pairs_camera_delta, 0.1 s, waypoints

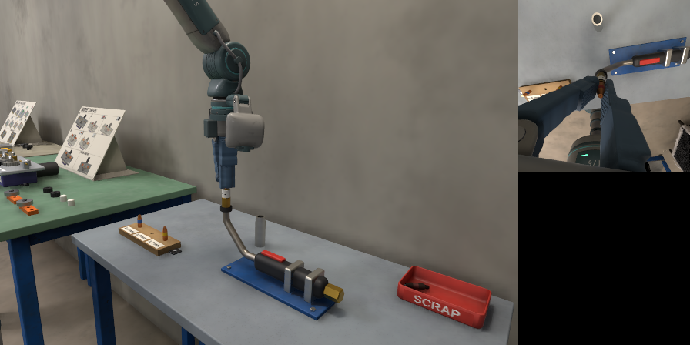R -70 21 714, -2 98 21, 41 20 -89, 10. Camera 369, 2 -97 -22

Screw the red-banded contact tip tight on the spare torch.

position x=-3 y=+0 z=+0 rotation rx=-0.2 ry=+30.4 rz=+6.8 grip=-9
